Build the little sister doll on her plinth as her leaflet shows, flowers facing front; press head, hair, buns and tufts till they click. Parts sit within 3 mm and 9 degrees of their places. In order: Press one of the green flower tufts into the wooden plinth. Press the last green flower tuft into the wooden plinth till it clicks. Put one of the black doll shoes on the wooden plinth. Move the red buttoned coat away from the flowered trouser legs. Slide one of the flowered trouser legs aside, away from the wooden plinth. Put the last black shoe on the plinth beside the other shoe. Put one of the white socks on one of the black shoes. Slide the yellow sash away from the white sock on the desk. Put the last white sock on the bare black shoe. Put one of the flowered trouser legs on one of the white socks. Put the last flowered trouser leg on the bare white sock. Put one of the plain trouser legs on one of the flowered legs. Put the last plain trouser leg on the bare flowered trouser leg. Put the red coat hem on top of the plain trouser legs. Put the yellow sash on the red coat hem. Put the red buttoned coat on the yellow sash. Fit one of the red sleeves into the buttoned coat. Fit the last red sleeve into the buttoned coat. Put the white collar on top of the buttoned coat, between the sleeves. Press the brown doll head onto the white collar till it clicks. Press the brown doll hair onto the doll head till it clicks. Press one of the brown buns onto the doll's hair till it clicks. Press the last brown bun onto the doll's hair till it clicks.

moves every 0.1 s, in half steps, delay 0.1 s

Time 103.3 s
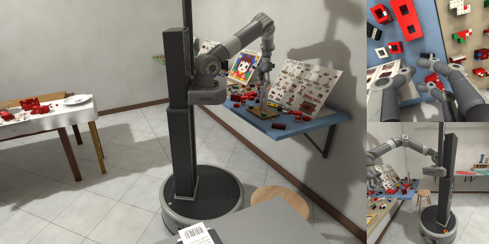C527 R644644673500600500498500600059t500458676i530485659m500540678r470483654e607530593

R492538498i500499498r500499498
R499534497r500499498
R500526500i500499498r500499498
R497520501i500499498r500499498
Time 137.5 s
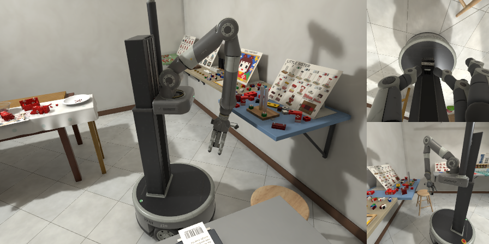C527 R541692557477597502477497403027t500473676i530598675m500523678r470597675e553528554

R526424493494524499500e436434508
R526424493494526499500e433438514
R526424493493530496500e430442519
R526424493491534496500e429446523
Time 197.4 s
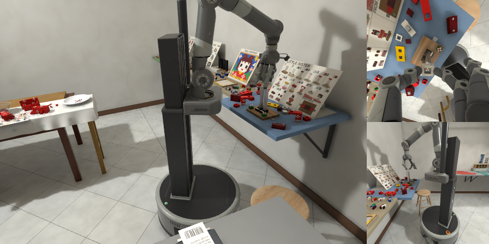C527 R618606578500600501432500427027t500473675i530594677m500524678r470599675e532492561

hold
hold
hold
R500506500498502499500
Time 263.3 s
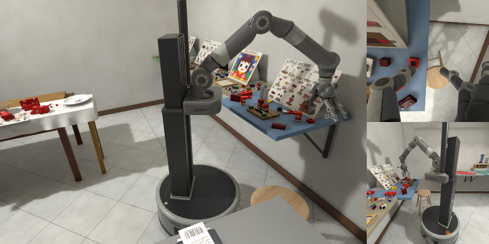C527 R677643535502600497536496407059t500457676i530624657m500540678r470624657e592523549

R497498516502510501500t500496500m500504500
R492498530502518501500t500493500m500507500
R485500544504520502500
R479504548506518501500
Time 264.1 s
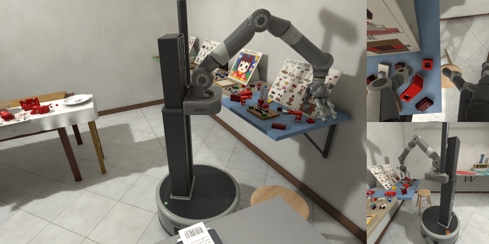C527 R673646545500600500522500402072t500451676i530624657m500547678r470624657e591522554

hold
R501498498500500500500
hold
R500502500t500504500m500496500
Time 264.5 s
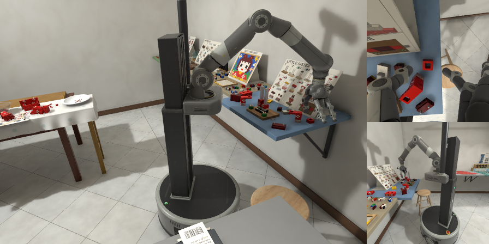C527 R673646545500600500521500402073t500451676i530624657m500547678r470624657e591522554

R500518500t500512500m500488500
R498534499t500512500m500488500
R498538499t500512500m500488500
R500532500500498500500t500512500m500487500
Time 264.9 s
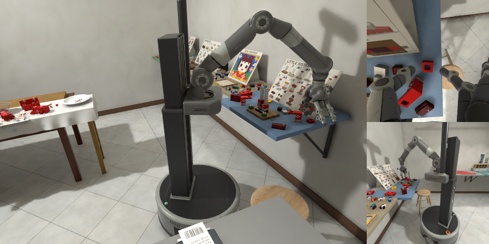C527 R673650545500600500521500402056t500459676i530624657m500538678r470624657e593524553

R500518500t500512500m500487500
R500508500500500500500t500512500m500488500
Rt500505500m500494500
Rt500501500m500498499
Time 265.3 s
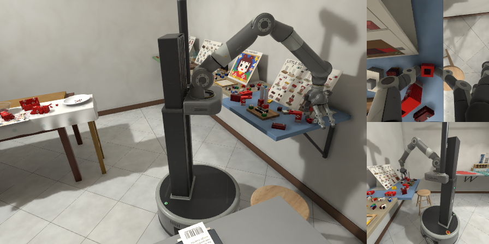C527 R673655545500600500522500402029t500472676i530624657m500524679r470624657e595526553

Rt500503498i500498502m500492497r500498502
Rt500507497i500493506m500488495r500494505
Rt500509497i500493506m500486495r500493506
Ri500492506r500492506
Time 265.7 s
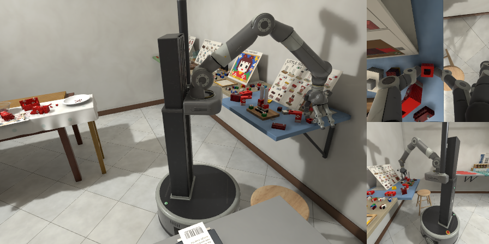C527 R673655545500600500522500402026t500473676i530621660m500523678r470621660e595526553

Ri500492506r500492506
R500498500i500492506r500492506
R500492500i500492505r500492505
R500480500i500492505r500492505
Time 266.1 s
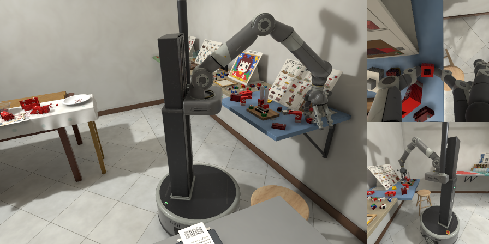C527 R673655545500600500522500402026t500473675i530611668m500522678r470611668e595526553

R498458499500498500500i500492505r500492505
R496436503500490500500i500492505r500492505
R488422510503472499500i500492504r500494503
R478420518504454500500
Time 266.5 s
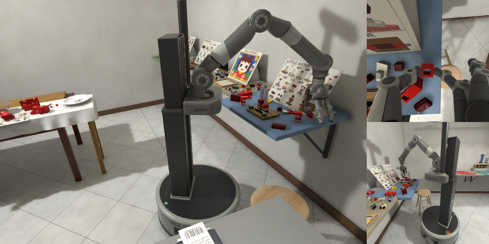C527 R672644545500600500528500404026t500473675i530601674m500522678r470602674e591522554

R464422527504442502500
R451426536502436501500i500497501r500497501
R439432543500434500500
R429438550498434499500r500496501
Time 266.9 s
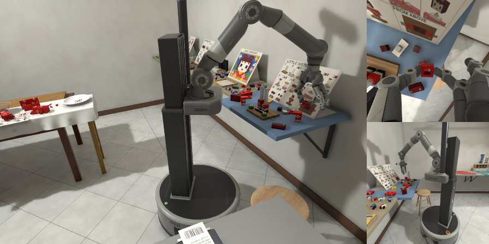C527 R663627552501600502567501425026t500473675i530596676m500522678r470598675e579511552

R422444555497434501500
R418446558496434500500
R415448559496434500500
R411448559496434503500
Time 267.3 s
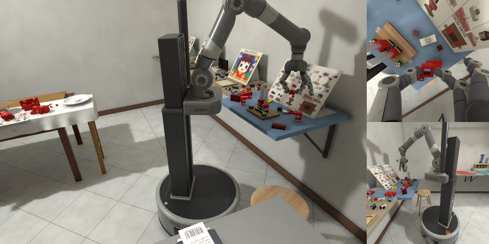C527 R646615564502600500595498468026t500473675i530595676m500522678r470594676e561500555

R411450559496434504500
R412454552496434503500
R413468542500438504500
R420488527504448506500
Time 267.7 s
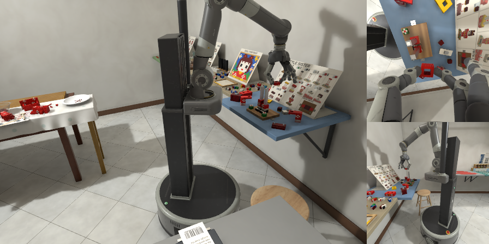C527 R627604576503600498598498518026t500473675i530595676m500522678r470594676e540493560

R451514514504470506500
R485530504503490504500
R500524500
hold
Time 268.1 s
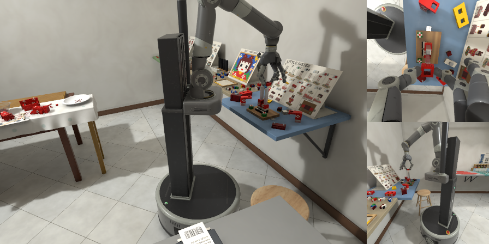C527 R618607579500600500593500537026t500473675i530595676m500522678r470594676e532492561

hold
hold
R501506503
R501512503501500498500
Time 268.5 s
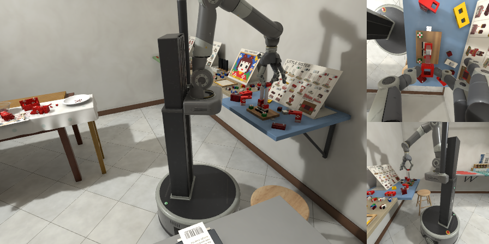C527 R618608579500600500593500536026t500473675i530595676m500522678r470594676e533492561

R499516502
R500516500
R500518500
R500522500
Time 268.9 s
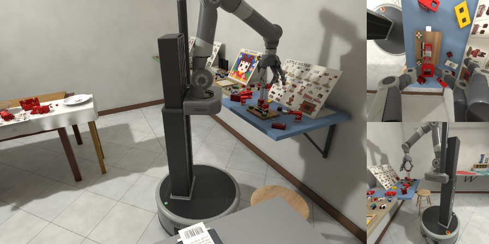C527 R618611579501600500593499536026t500473675i530595676m500522678r470594676e534492561

R500534500
R500546500
R500554500501500498500
R500556500
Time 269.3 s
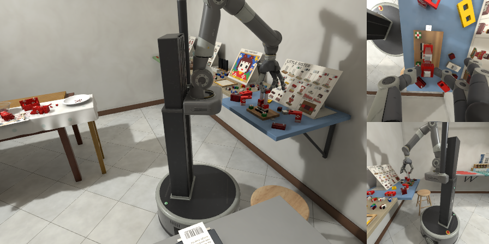C527 R618620579501600500593499536026t500473675i530595676m500522678r470594676e539493560

R498558499
R500556500
R500546500
R500534500
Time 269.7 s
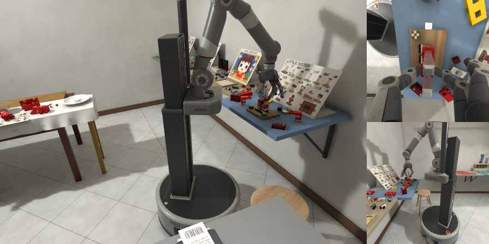C527 R618632579501600501593499536026t500473675i530595676m500522678r470594676e547495559

R498522499
R498514499
R500506500
hold
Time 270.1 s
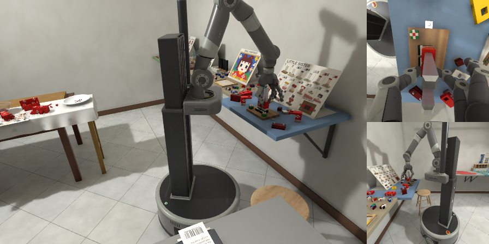C527 R618637579501600501593499536026t500473675i530595676m500522678r470594676e552496559

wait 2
Rt500504499m500493498
Rt500499500m500499500
Rt500498500m500501500
Rt500497500m500503500
Rt500497500m500504500
Rt500496500i500508496m500506500r500509496
Rt500498500i500517491r500519490
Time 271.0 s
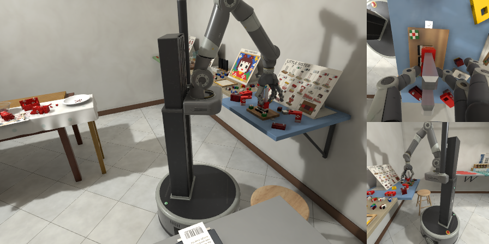C527 R618637579501600501593498536032t500470676i530595676m500526678r470594676e552496559

Ri500517490
Ri500516489r500516489
Ri500514490r500513490
Rr500511492
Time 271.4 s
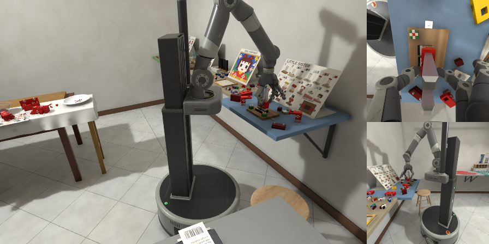C527 R618637579501600501593498536039t500468676i530613666m500530678r470613666e552496559

Ri500506495
R500496500i500502498r500503498
R500488500i500502498
R499470502500498500500i500504496
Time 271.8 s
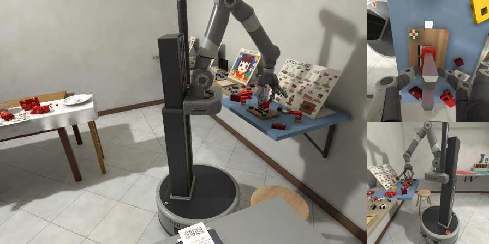C527 R618637579501600501593498536039t500468676i530622660m500530678r470625657e551496559

R498450504501496503500
R496438512502492505500i500504496
R497434525503484508500i500503497r500501499
R495432533504476511500
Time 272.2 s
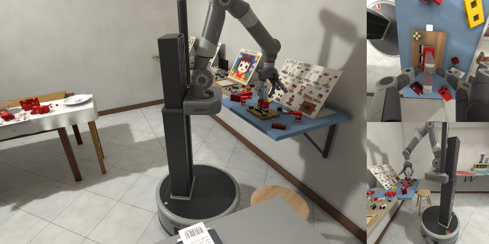C527 R618627580500600502592499539039t500468676i530622660m500530678r470624658e545494560

R493428537507474512500
R492432547507472512500
R492442561505470512500i500503497r500502498
R494460566503474508500
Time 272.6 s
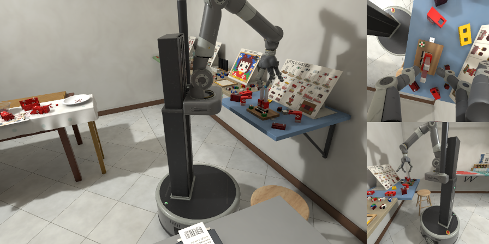C527 R616612589492600505582504556039t500468676i530621660m500530678r470623658e540493561

R497480556503482504500
R497494538502490501500i500503497
R499500515502496501500
Ri500503497
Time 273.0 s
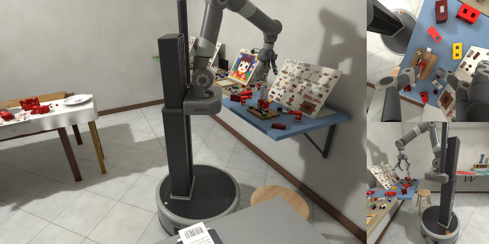C527 R615606601488599505573506568039t500468676i530619662m500530678r470623659e542494562

R501500498i500503497
Ri500503497
Rt500497501i500502498m500503501r500501499
Rt500484505i500498501m500518504r500494505
Rt500461505i500488507m500536504r500481513
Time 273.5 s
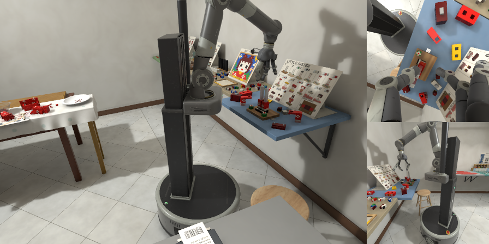C527 R615606601488599505573505568040t500467676i530616664m500531678r470623659e542494562

Rt500447500i500480511m500551500r500479514
Rt500455496i500486508m500538497r500477512
Ri500494502m500523495
Ri500502498m500511497r500494501
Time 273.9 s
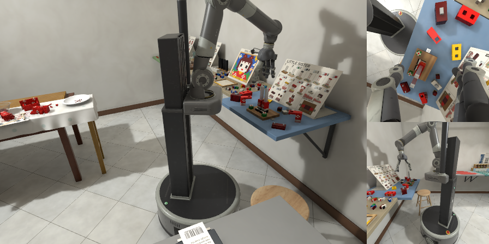C527 R615606601488599505573505568136t500420680i530593679m500580682r470597677e542494562

Rt500494498i500504497m500506498r500499499
Ri500504497m500503499
R504502511500496500500t500507499i500493497m500492499r500492500
R514506529500490500500t500512500i500491497m500489500r500488500
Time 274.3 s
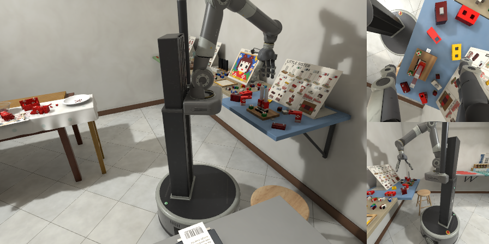C527 R615606601488599505573505568152t500407676i530588681m500590678r470590678e542494562

R530512553503480499500t500510499m500489500r500489500
R542518577503472499500t500508498i500496497m500489499r500489499
R548522593504466497500t500507499i500491499m500489500r500489500
R551524601506462496500t500507500i500489500m500489500r500489500
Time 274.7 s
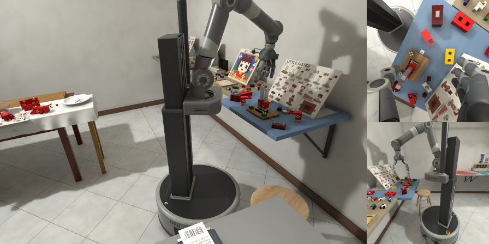C527 R621608612487599504563505578132t500420676i530578679m500576678r470576678e553497564

R552524603506462496500t500507500i500489500m500488500r500488500
R552524603506462496500t500508500i500489500m500489500r500488500
R548526606506460496500t500508500i500489500m500496500r500495500
R548526606506460496500t500508500i500496500m500495500r500495500
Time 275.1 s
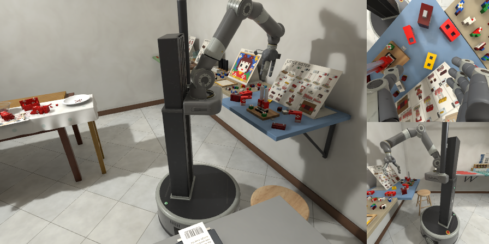C527 R632614634487599504538501593109t500428676i530564678m500561678r470561678e572507572

R546526605505460494500t500509500i500495500m500496500
R544528606505458494500t500510500r500497500
R538530608506456492500t500504500i500495500m500497500r500496500
R534534608506454492500i500499500m500499500r500499500
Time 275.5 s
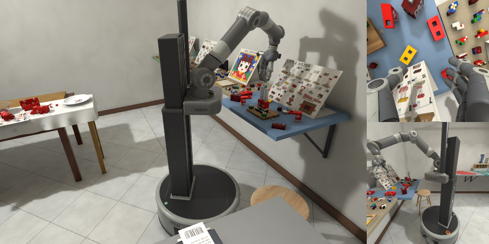C527 R642620658488599503507498600095t500438676i530557678m500557678r470557678e587523585

R524540605505452489500t500503500
R517548602503448486500t500508500i500496500m500496500r500496500
R530552579501454485500t500503500i500501500m500501500r500501500
R557554542499468488500i500501500m500501500r500501500
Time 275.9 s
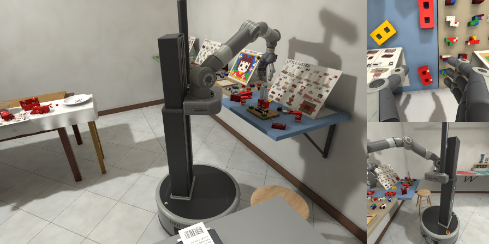C527 R648629680493600502470496595090t500442676i530555678m500555678r470555678e593540603

R580550506500484491500
R582544483501494494500
R562536479500500496500
R534534490
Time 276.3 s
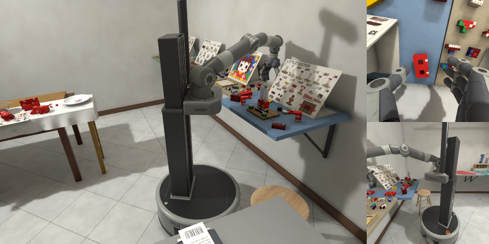C527 R663640684498600500455499590089t500443676i530556678m500556678r470555678e597559613

R512524499
R503510499
hold
hold
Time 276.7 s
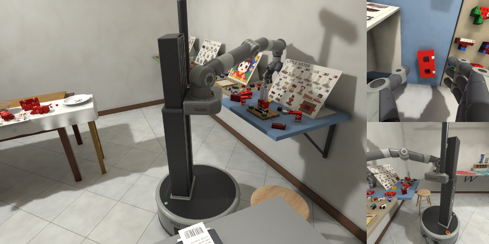C527 R667645683499600500456500590089t500443676i530556678m500556678r470555678e598565614

hold
R500518500t500507500i500492500m500492500r500492500
R500538500t500511500i500488500m500488500r500488500
R500544500i500488500m500488500r500488500
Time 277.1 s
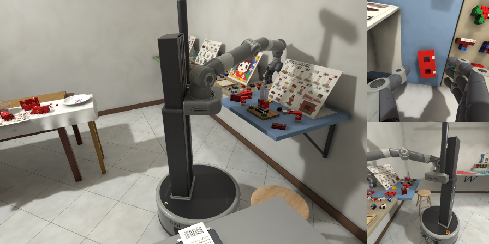C527 R667646683500600500456500590087t500444676i530554678m500554678r470554678e598565613

R503534499t500511499i500488500m500488500r500488500
R501518498501500498500t500512500i500488500m500488500r500488500
R500508500t500512500i500488500m500488500r500488500
Rt500512500i500489500m500489500r500489500
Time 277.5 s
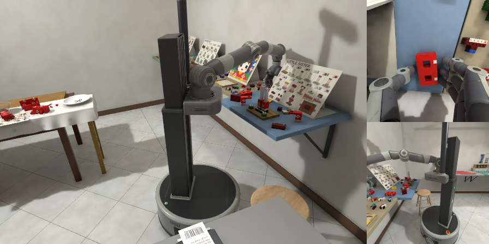C527 R667654683500600500456500590059t500457676i530539678m500539678r470538678e599568613

R500500500t500506500i500494500m500495500r500495500
Rt500503499i500499499m500499499r500499499
Rt500508498i500497499m500497499r500496499
Rt500514496i500494498m500493498r500493498
Rt500516495i500492498m500492498r500492498
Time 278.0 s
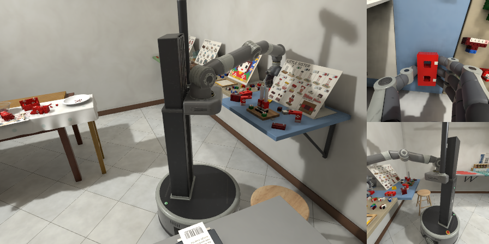C527 R667654683500600500456500590044t500464676i530531678m500532678r470532678e599568613

Rt500516496i500491498m500491498r500490498
hold
R500490500t500515496
R498478499
